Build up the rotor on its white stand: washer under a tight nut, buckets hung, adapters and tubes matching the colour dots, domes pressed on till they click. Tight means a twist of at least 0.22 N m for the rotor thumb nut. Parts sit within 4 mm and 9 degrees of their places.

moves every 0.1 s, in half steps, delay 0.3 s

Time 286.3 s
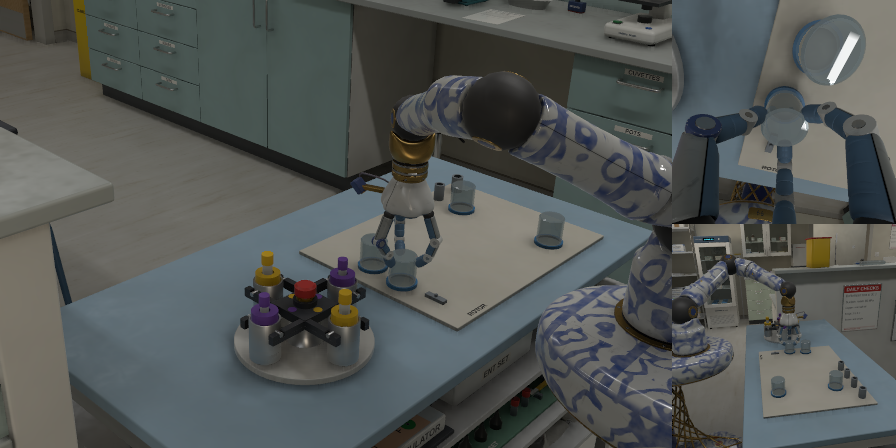C526 R533675580500600500583500556041t500473645i525514645m476515645e551584505

R447434471e509492480
R435438465e505500480
R426444460e502502486
R423450457498500499500e499504493
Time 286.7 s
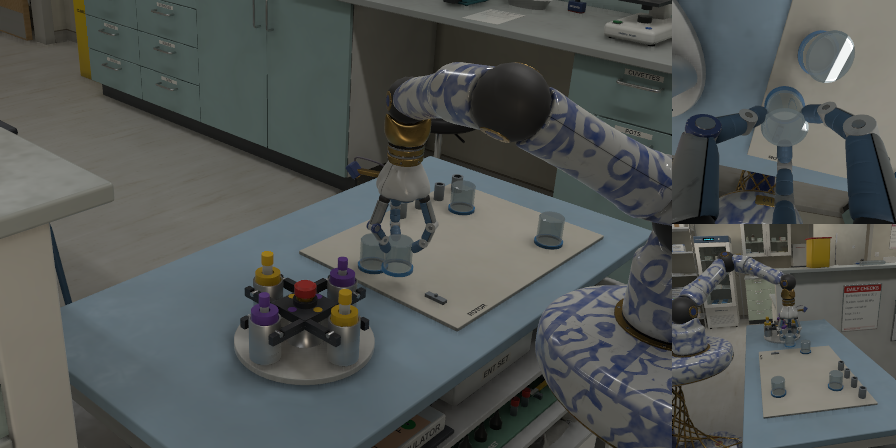C526 R528664577500600500583500556041t500473645i525514645m476515645e554581501

R419458455e495508497
R419462457e491512505
R418464454e489516510
R416470453i459478470m538475470
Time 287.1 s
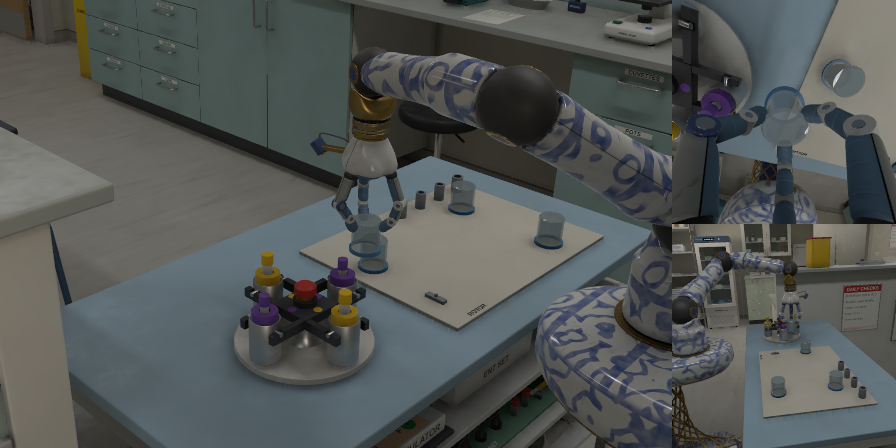C526 R511652569501600500583499556041t500473645i525514645m476515645e554582499

R416474453
R417478456
R424486460
R438496468
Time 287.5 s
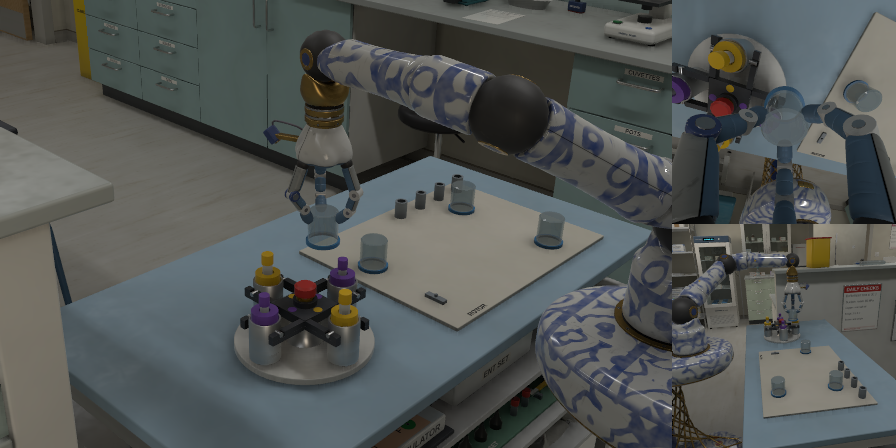C526 R493645559501600500583499556041t500473645i525514645m475515645e551586503

R459506479
R478510490497500501500
R491506496
hold
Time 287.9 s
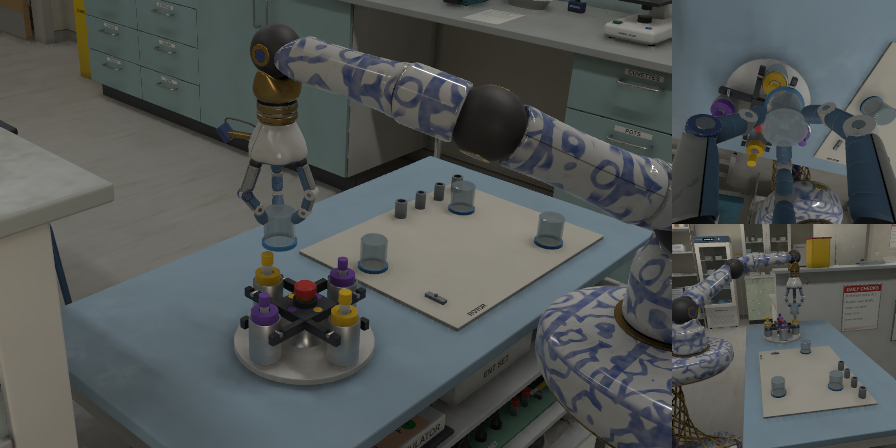C526 R478642551501600500583499556041t500473645i525515645m475515645e547592510

hold
hold
R499508502
R499516502501500503500
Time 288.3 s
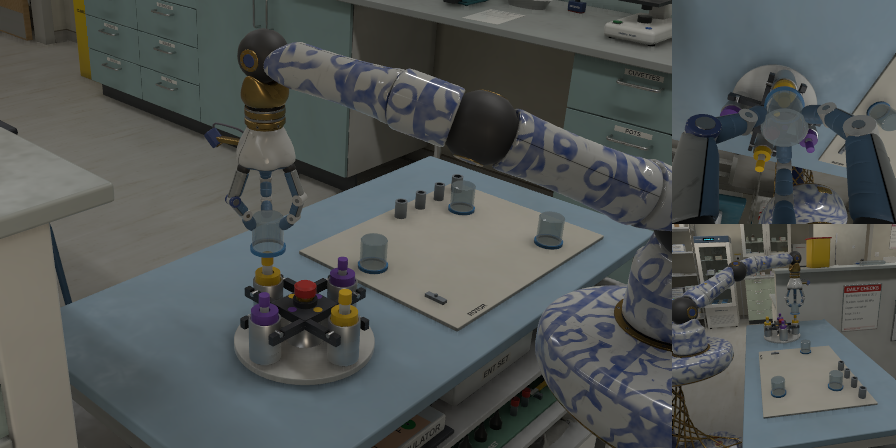C526 R476644550501600499583500556041t500473645i525515645m475515645e546593512

R500526500
R500534500
R500538500e492520485
R500536500e493518486
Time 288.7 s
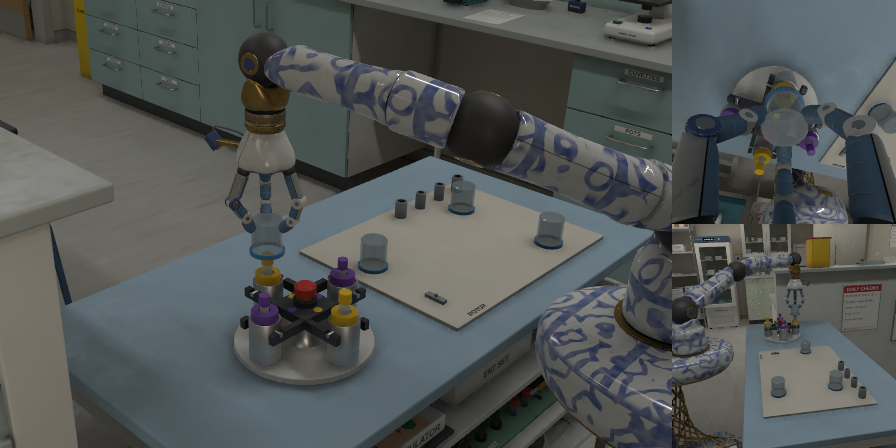C526 R475646550500600499583500556041t500473645i525515645m475515645e546593510

R500526500
R502516501
R500512500
R500512500
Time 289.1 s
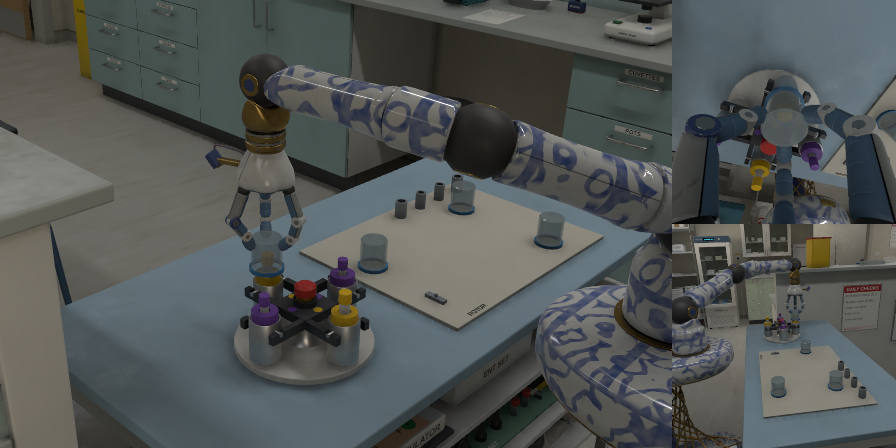C526 R475654550500600499583500556041t500473645i525515645m475515645e545596507

R500510500
R500510500
hold
hold
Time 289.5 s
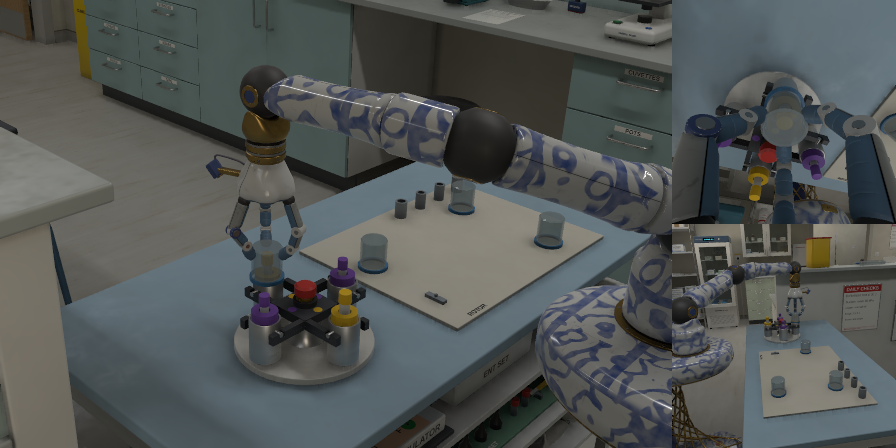C526 R475657550500600499583500556041t500473645i524515645m475515645e545597507

R500500500
hold
hold
R500508500
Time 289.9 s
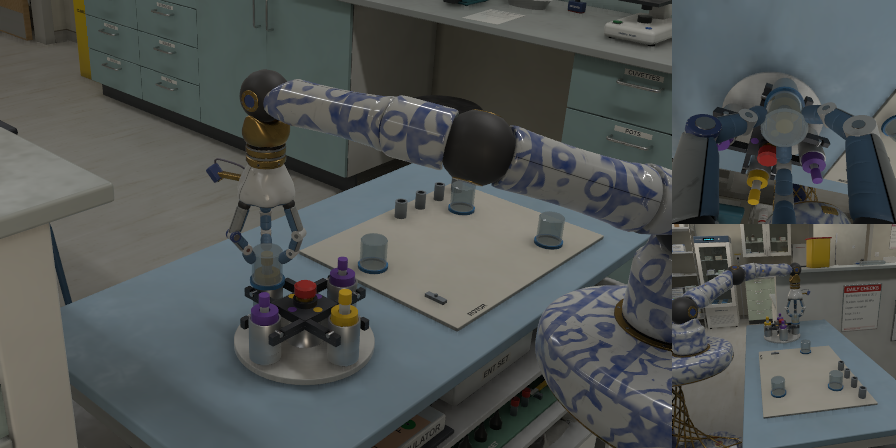C526 R476658550500600499583500556041t500473645i524515645m475515645e545598506

R500514500
R500520500
R500526500
R500526500i460476470m540477471
hold
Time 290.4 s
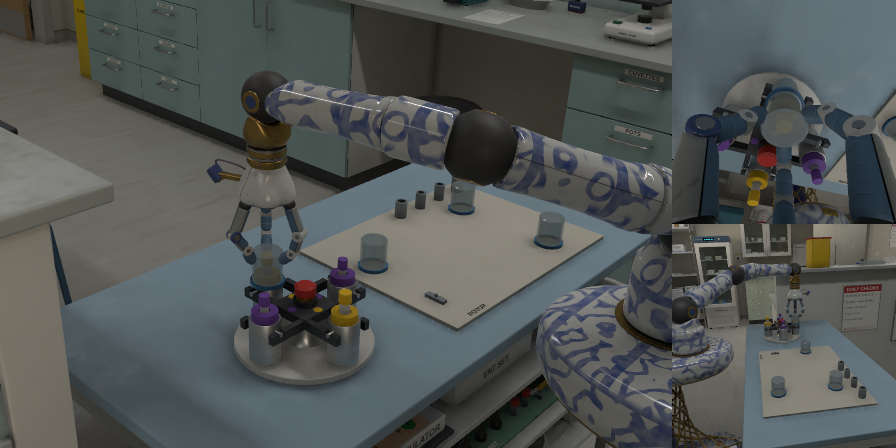C526 R476659550499600500583501556041t500473645i524515645m475515645e545598506

R498516499
R498506499
R498498499
R500490500
R500488500
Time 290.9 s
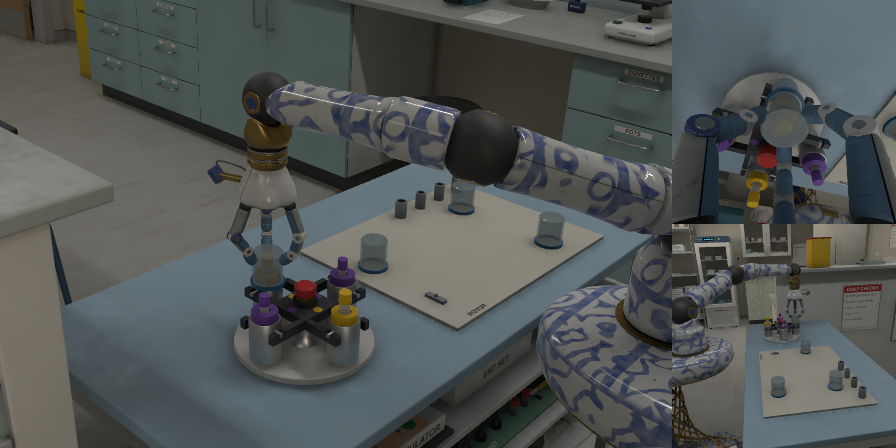C526 R476659550499600500583501556041t500473645i524515645m475515645e545598506

hold
hold
hold
hold
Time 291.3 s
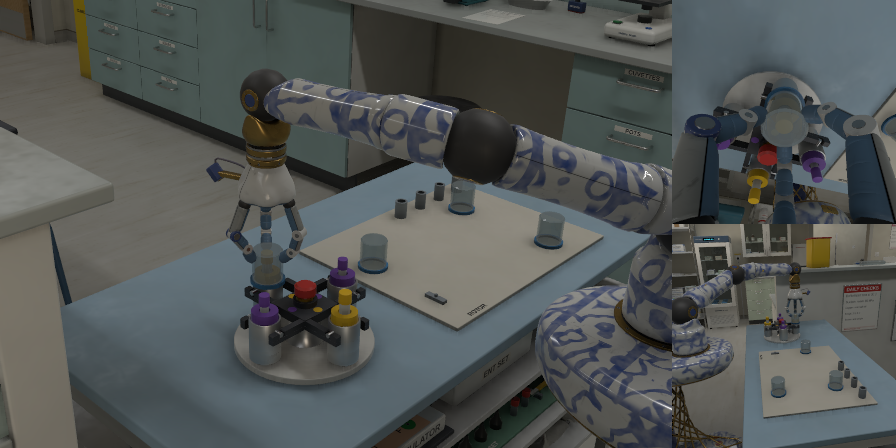C526 R476658550500600499583500556041t500473645i525514645m475515645e545597507

R500500500
R500502500
R500504500500500500500t500525488i467482480m532481481
R500504500t500509497i488493496m512493496
Rt500499500i500500501m500500501
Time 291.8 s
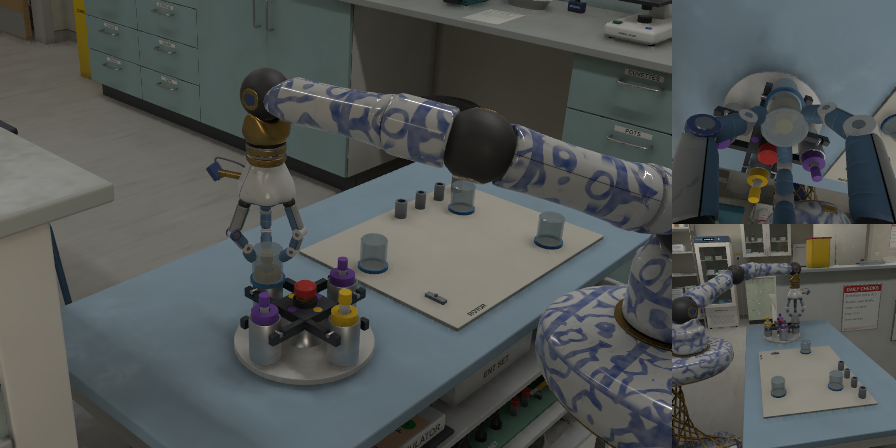C526 R476658550500600499583500556041t500473645i525514645m475515645e545597506

Rt500499500i501500500m499500500
Rt500499499i501500499m499500499
Rt500498499i501500499m499500499
Rt500495500i504502500m496502500
Rt500493501i506503500m494503500
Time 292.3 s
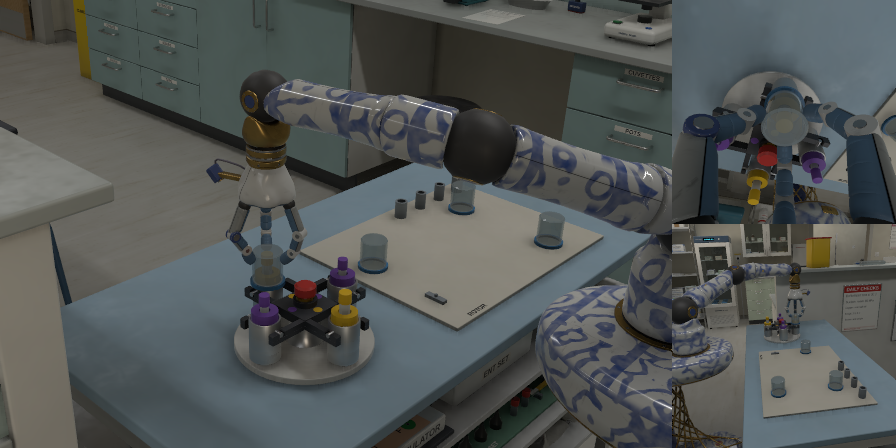C526 R476658550500600500583500556046t500470645i527516646m473516646e545597507

Rt500495502i505503501m495502501
hold
Rt500498501
hold
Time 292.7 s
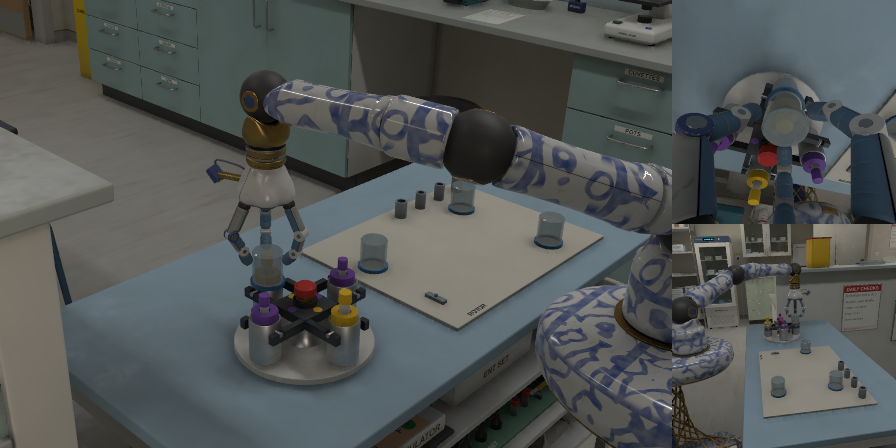C526 R476658550500600499583500556058t500464646i532518646m468519646e545597506

hold
R502488501
R503474504t500499500m499500500
R514464513
R527464528e507482499
R545478546
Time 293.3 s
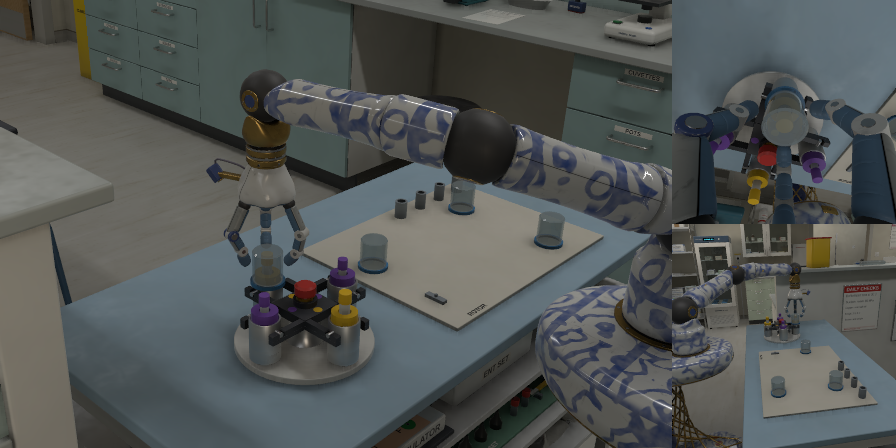C526 R476657550500600500583500556060t500462647i533519647m467519647e545596507

R558494560
R565508568
R567516569
R567524569e503494508
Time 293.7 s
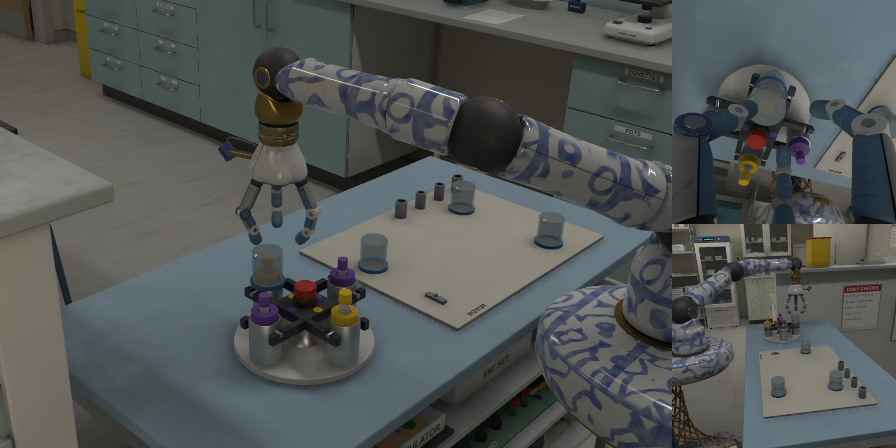C526 R483651558500600499583501556061t500461647i533519647m466519646e547591506

R567528569e499500511
R565532568i501500500e499500517
R566532567e498500523
R564534566
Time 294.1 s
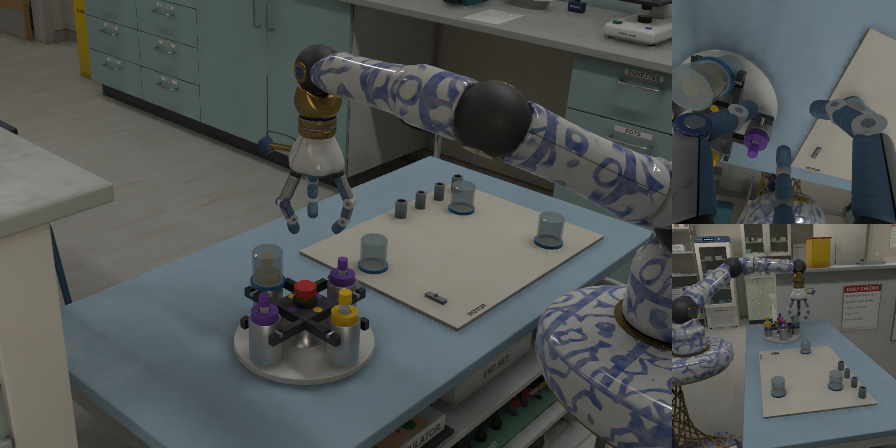C526 R498655572500600499583501556061t500461647i533519647m466519646e548589509

R560536564
R553532556502500501500
R544526543
R530518530
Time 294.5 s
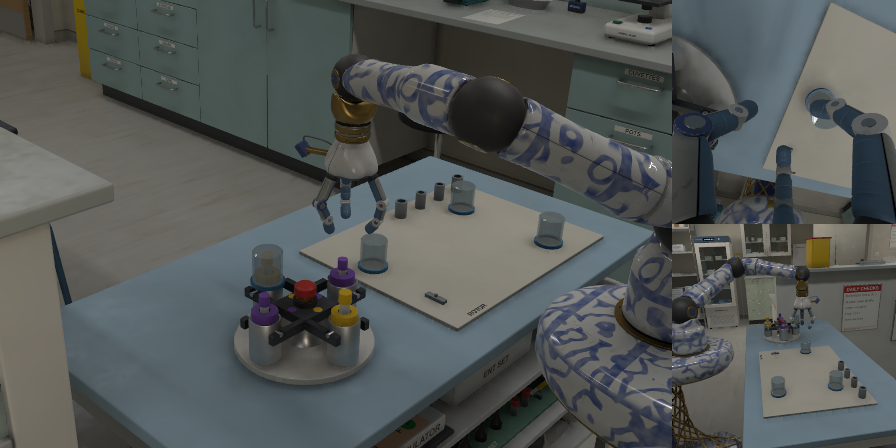C526 R512663587500600499583501556062t500461647i534519647m466519646e548589515

R517510519e496510509
R507504508
hold
hold
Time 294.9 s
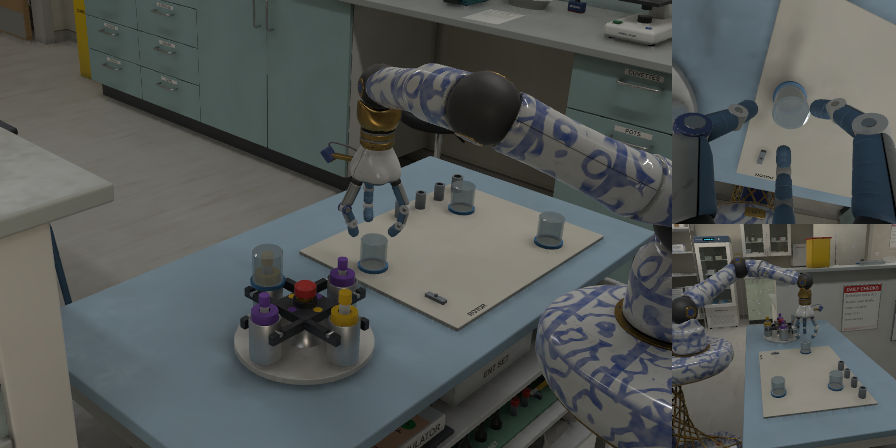C526 R521668596499600499583501556062t500461647i534519647m466519646e548589520

R500508500
R502518501
R502526501
R500530500
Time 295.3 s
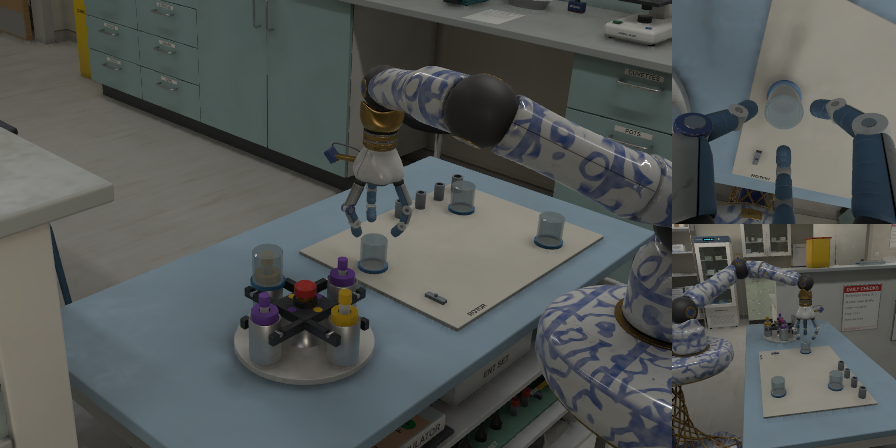C526 R522669596500600500583501556062t500461647i534519647m466519646e547590520

R500524500
R501514498
hold
R500502500
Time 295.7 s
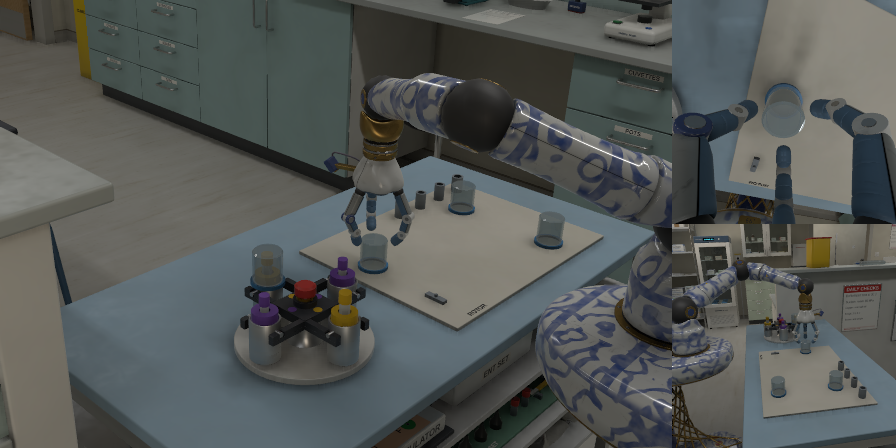C526 R522675596500600500583501556062t500461647i534519647m466519646e546592520

Rt500503500i497499500m502499500
Rt500508500i492496500m507496500
Rt500512500i489494500m510494500
Rt500505500i496498500m505498500
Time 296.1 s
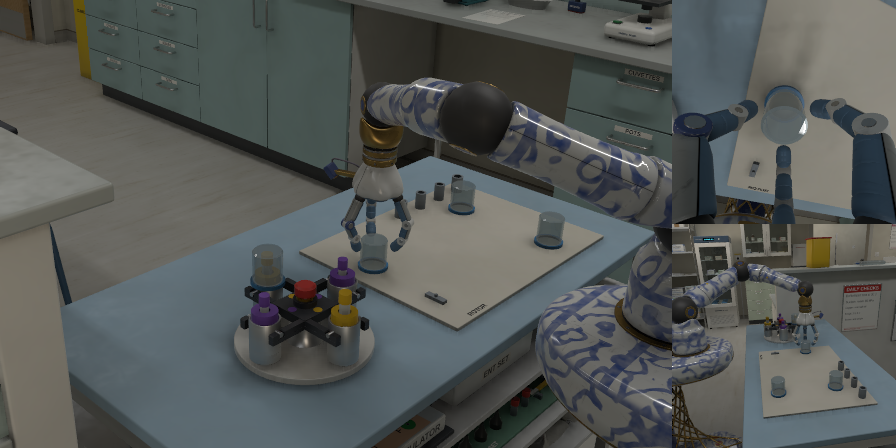C526 R522676596500600500583501556062t500461647i534519647m466519646e546593520

Rt500510497i487493496m513493496
Rt500522490i472484484m528484485
Rt500534481i459476470m540477471
Rt500534480i459476468m541477469
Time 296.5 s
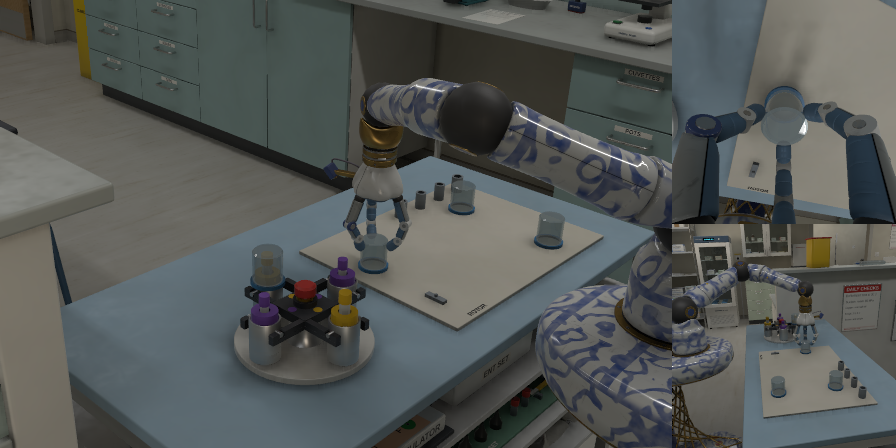C526 R522676596500600500583501556046t500470647i527516647m473516647e546593520

Ri460476470
Rt500533482
Ri461475470
hold
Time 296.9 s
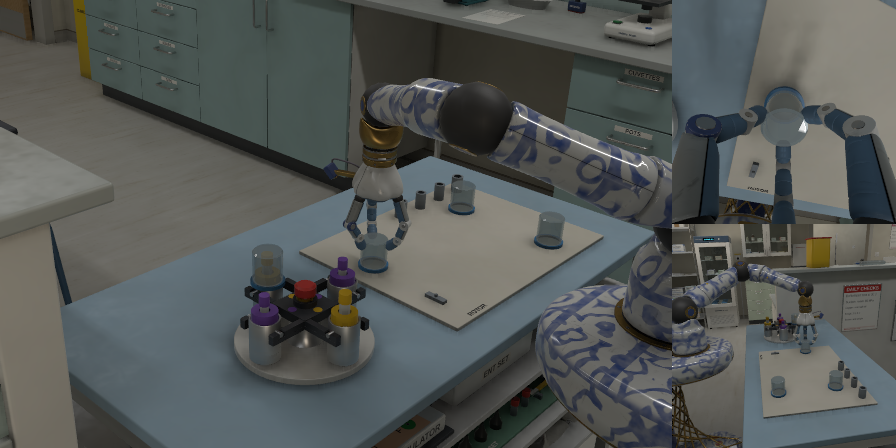C526 R522676596500600500583501556041t500473645i524515646m474514646e546593520

hold
R500486500
R499470497
R492450485500498500500
R482434467500496500500e512476470
R471432449501494498500
